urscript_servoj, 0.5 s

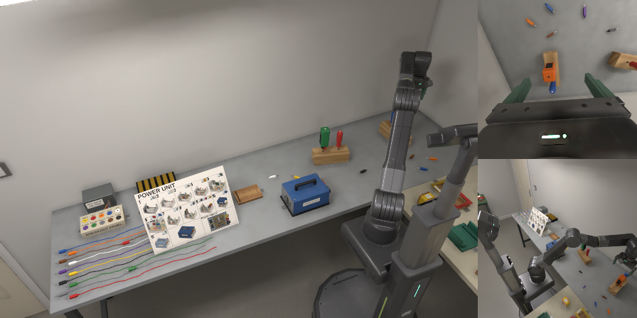R joints 38 48 33 0 98 -38, 532 -457 332, 0 1 -100, 0 100 1, 110. Torso joints 503. Base. Camera -732 833 1470, 71 -20 -67, -33 -94 -8
servoj([0.6709, 0.8450, 0.5843, 0.0052, 1.7122, -0.6665])
rq_move(1)
set_torso([0.503])
set_base([0.000, 0.000, 0.0000])

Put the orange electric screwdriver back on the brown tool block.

halt
